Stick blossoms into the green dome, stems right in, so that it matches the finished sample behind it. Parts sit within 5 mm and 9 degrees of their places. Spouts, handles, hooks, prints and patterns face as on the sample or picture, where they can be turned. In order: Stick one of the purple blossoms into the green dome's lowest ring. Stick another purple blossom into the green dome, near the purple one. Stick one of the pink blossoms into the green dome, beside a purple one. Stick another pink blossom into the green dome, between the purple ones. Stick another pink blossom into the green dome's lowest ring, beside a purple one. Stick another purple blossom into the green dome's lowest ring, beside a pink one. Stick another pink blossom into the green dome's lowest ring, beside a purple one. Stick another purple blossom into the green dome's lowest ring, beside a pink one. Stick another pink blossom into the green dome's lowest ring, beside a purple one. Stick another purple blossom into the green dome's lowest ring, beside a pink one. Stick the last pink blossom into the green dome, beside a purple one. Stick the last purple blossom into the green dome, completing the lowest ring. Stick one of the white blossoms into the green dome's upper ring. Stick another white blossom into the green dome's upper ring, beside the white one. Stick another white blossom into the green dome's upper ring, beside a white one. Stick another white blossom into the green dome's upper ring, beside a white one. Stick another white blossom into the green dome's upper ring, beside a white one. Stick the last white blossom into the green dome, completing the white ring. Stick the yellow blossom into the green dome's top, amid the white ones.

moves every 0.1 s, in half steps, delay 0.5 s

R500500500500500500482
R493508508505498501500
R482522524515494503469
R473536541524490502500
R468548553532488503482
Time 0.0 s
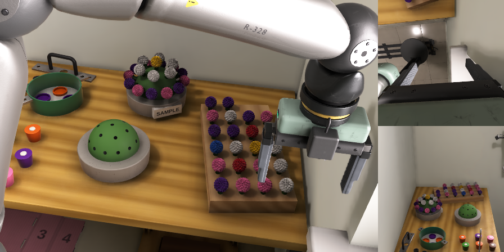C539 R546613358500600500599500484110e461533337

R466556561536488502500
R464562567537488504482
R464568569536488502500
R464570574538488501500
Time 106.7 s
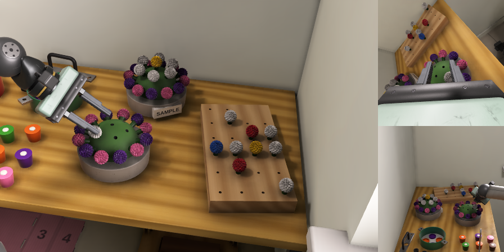C539 R465645430575566496454548425038e357586371

R605518481486498508500
R605520481486498508500
R604520480488498507500
R604520480488498507500
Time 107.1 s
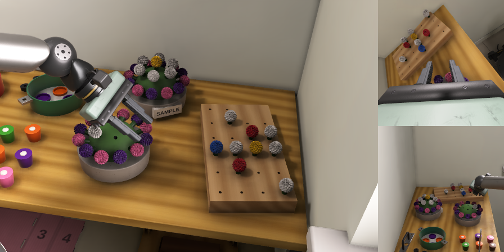C539 R488647425570570490452536420038e374577385

R604520480486498508500
R604520480487498510500
R604520480489498509500
R604520480488498507500
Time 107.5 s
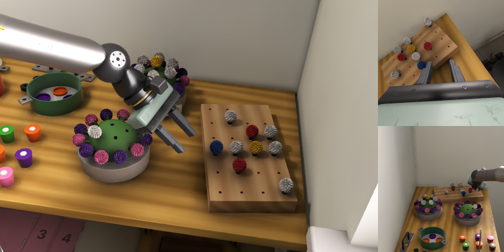C539 R512652421566573483451524416038e396574398

R596520482486496508500
R590516483489496509500
R574514485492498507500
R557512490493500504500
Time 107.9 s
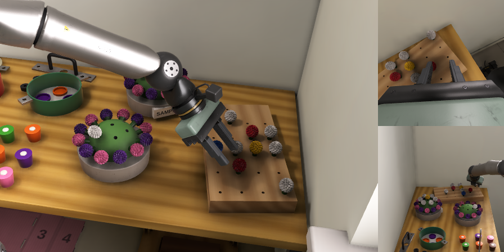C539 R535656416561575476451513414038e420575406

R529506495497500502500
R511502498
R500498500
hold
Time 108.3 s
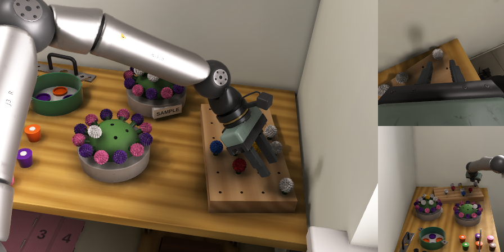C539 R554660413557576470452502412038e440579409

R500504500
R507522496
R514540492
R514538492
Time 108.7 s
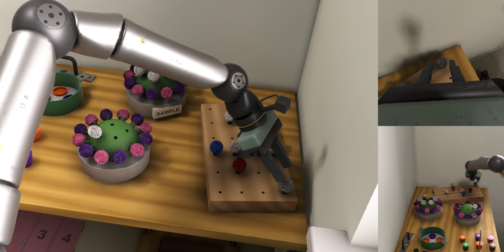C539 R558661412557577469452500412038e444580409

R509530495
R506518499
R503508498500500500483
R500504500
hold
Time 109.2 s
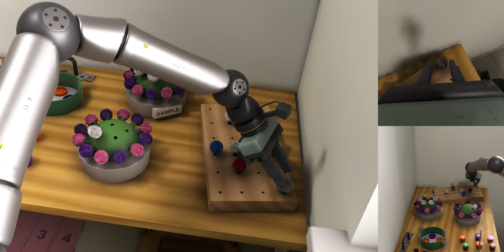C539 R560666411557576469452500412038e447584411

R500500500
R500492500
R500476500
R500458500
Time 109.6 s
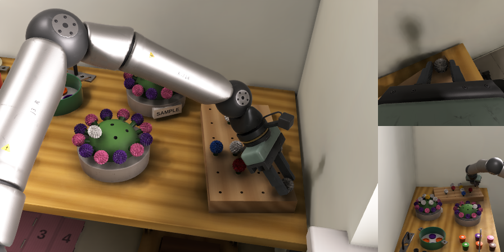C539 R562670410557576469452500412030e448586411

R500446500500500500496
R497442502
R475446505504500502500
R450452510508502502500
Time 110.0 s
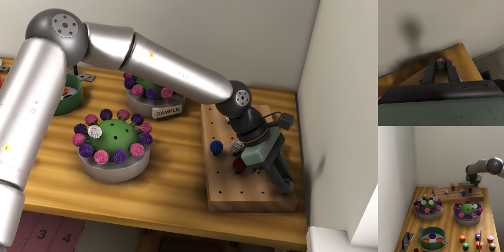C539 R562668410557576469452500412024e448584411

R426460512512504505500
R410466517516506507500
R402472517518508508500
R395476519518508508500
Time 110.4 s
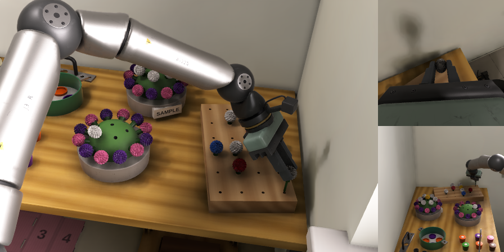C539 R561657411557577470452500412024e445576407

R392482521518508508500
R392484521518508508500
R392486521519506510500e432466454
R391488519518506511500e434470450
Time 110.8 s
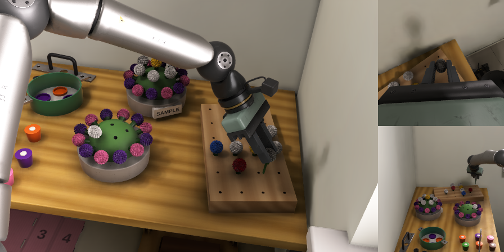C539 R543648414553582477450508414024e431565400

R389492520517508509500
R392496521517508509500
R392500521518508511500
R393506518518508511500
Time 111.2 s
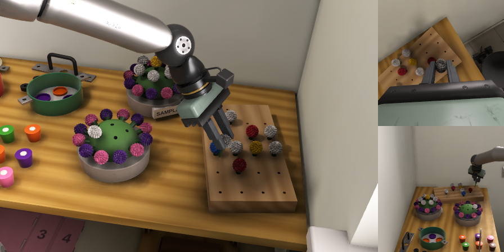C539 R520644418547587486444517419024e415556390

R399512517518508511500
R409518515518508511500
R426522512512506509500
R444522507508504507500
